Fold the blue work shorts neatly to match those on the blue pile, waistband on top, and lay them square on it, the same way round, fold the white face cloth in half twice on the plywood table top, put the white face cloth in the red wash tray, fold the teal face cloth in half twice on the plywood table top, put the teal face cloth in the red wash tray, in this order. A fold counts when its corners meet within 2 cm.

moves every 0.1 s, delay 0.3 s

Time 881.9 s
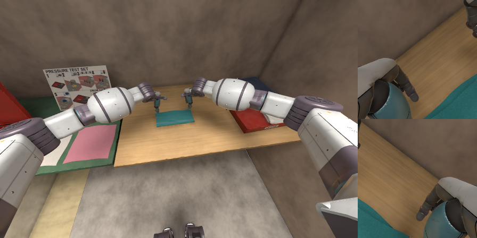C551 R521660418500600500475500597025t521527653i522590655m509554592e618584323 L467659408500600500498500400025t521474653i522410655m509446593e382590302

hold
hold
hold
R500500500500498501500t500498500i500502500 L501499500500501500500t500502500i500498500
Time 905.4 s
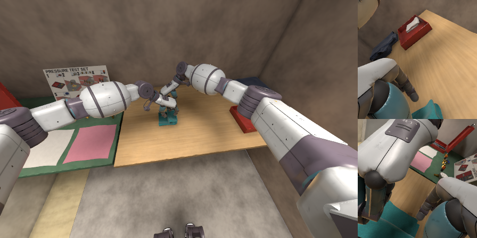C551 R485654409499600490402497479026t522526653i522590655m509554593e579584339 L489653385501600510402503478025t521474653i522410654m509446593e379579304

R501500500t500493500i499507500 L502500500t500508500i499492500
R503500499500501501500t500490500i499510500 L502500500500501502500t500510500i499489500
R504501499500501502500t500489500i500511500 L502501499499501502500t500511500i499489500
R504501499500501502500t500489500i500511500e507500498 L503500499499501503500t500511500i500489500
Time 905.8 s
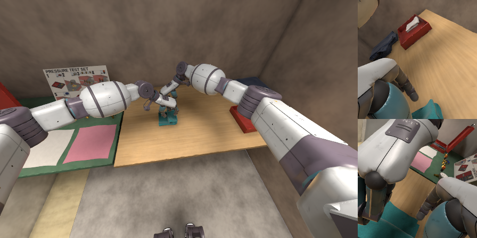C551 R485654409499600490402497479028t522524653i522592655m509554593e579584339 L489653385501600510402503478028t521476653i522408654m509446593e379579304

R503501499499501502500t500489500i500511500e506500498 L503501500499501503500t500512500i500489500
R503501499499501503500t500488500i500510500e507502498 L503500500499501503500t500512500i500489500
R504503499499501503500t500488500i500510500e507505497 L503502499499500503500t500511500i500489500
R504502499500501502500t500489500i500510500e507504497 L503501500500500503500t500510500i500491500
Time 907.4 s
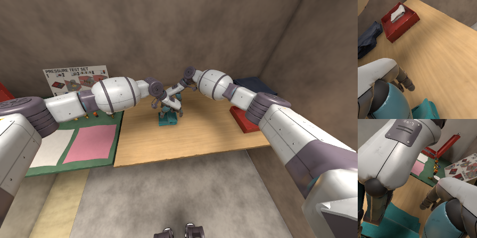C551 R489656408486598489402485485073t521495653i521621655m509554593e588589335 L492656384484598507403485483072t521505653i521379654m509446593e387575312

R499506500 L499506500
R499508500 L499508500
R500508500 L499509500
R500509500 L499511500
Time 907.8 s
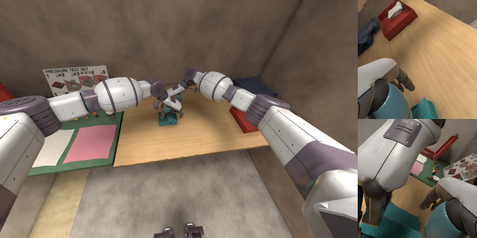C551 R489658408484598489402483486073t521495653i521621655m509554593e587591334 L492657384481598506403482484072t521505653i521379654m509446593e389576313

R500511500 L499511500
R499511501 L500511500
R499510500 L500510500
R499508500 L499508499
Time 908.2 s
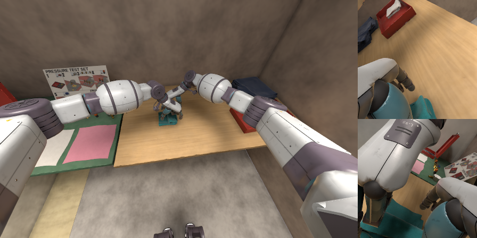C551 R489662408484598489402483486073t521495653i521621655m509554593e586593333 L492662384481598506403482483072t521505653i521379654m509446593e389578312

R500506500 L499505499
L500502500
hold
hold
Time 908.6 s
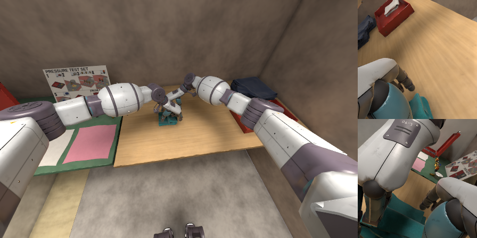C551 R489666408484598488402483486073t521495653i521621655m509554593e584595333 L491665384481598506403482484072t521505653i521379654m509446593e390580312

hold
R498500500 L499500500
R496500499 L497500500
R495500499 L496500499e497496499
R494500499 L495501499
R493500499 L494500499
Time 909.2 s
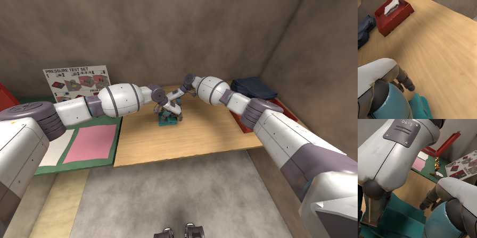C551 R489667408484598489402483486073t521495653i521621655m509554593e584595333 L491666384481598506403482484072t521505653i521379654m509446593e390580312

R492501498e498498501 L493501498
R492500499 L492500499
R492499499501500500500 L493500499
R491501499 L493500499
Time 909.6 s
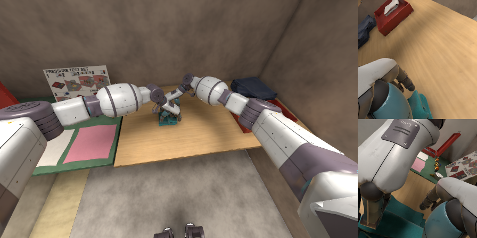C551 R486667408484598489402483486073t521495653i521621655m509554593e582595333 L489666384481598506403483484072t521505653i521379654m509446593e388579311

R491501498 L493500499
R492499499 L492499500
R492500499 L492500499
R492501499 L492501499
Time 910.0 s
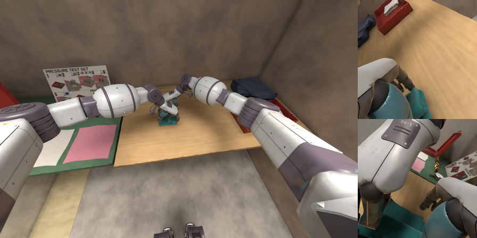C551 R483667407485598489402483486073t521495653i521621655m509554593e581595334 L486666383481598506403483483072t521505653i521379654m509446593e386579310

R492500499 L492500499
R492499500 L493499499
R493500500 L494499499
R494501499 L495500500
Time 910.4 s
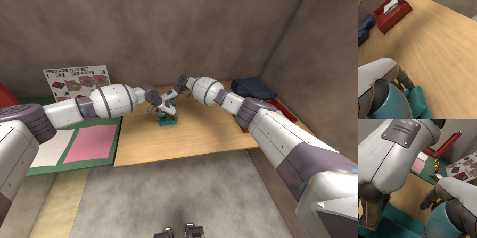C551 R479667407484598489402483486073t521495653i521621655m509554593e578595334 L483666383481598506403483484072t521505653i521379654m509446593e384579308

R496500499 L496500500
hold
hold
L500500500
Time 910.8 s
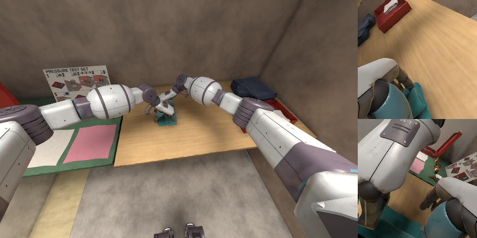C551 R476667406485598489402483486073t521495653i521621655m509554593e576595335 L480666383481598506403483484072t521505653i521379654m509446593e382579307

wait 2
R498500500 L499500500
R497500499 L497500500
R496500499 L495500499
R495500499 L494499499
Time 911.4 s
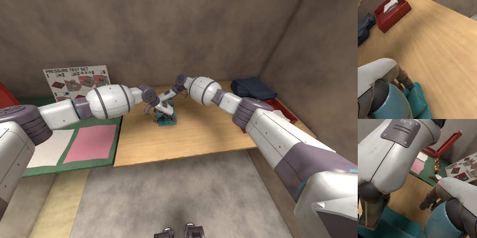C551 R476667406484598489402483486073t521495653i521621655m509554593e576595335 L480666382481598506403483484072t521505653i521379654m509446593e382579306

R493500499t500501500 L494499499
R493499499 L493499499
R493499500499501501500 L493499498e495496497
R493499500 L493498499e495495498
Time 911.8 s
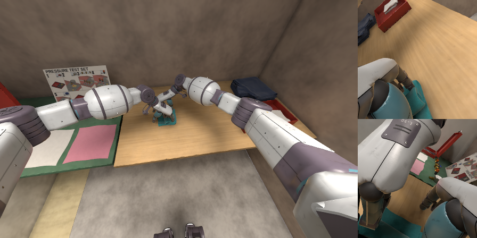C551 R473666406484598489402483486073t521495653i521621655m509554593e575595335 L478666382481598506403483483072t521505653i521379654m509446593e381579306

R493499499500500500500 L493498499
R493499498 L492499498
R492497499e496495502 L493498499
R493497500 L493497499
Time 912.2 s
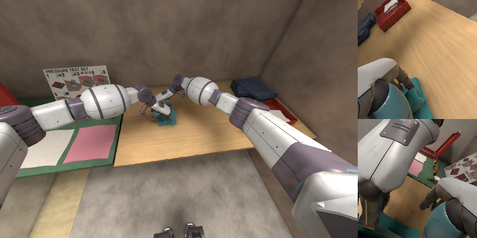C551 R471666406484598489402482487072t521496653i521621655m509554593e573596335 L475665382481598506403483483072t521505653i521379654m509446593e378578304

R494498500 L493498499
R495499499 L494499499
R495498500 L496498500
R496497500 L497497500
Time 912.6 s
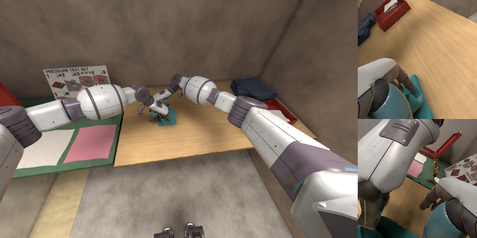C551 R467665406484598489402483487072t521496653i521621655m509554593e571594336 L472664381481598506403483484072t521505653i521379654m509446593e376577303

hold
hold
hold
R501498501t500502500 L498497500500500499500t500498500i500503500
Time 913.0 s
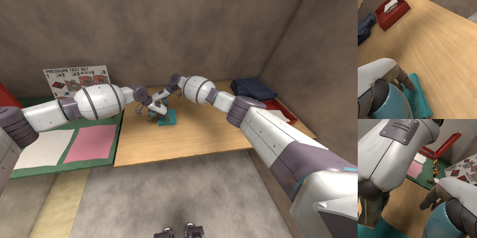C551 R466665405484598489402483487072t521496653i521621655m509554593e570594336 L470664381481598506403483483072t521505653i521379654m509446593e375577302

R501495501500500499500t500505500i500496500 L495494500t500494500i500506500
R502491501500500498500t500508500i500493500 L491491500500500498500t500491500i500509500
R503489501500500498500t500510500i500491499 L489489500500500498500t500490500i500506500
R504489502501500497500t500511500i500491499 L486489499500500497500t500495500i500506500
R505490502501499497500t500511500i500491500 L486490499500501497500t500499500i500502500
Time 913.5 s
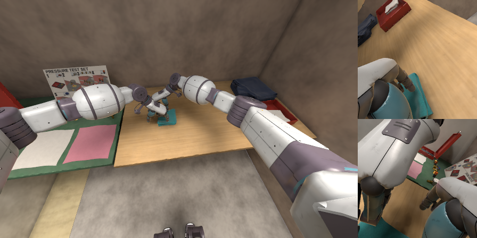C551 R466664405484598489402483487069t522498653i521620655m509554593e570594336 L469662381482598506403483483068t521503653i521383654m509446593e374576301

R505491501500500497500t500511500i500490500 L484494500500500497500t501493501i501509501m500500499
R505494501t500503500i500494500 L483497501499500497500t500499500i500501500m500499500
R505496501500500498500t500502500i500495500 L482499500498500497500t500496500i500504500e491498492
R505496500500500497500t500498500i500499500 L482498501498500497500t500501500i500497500m500500501
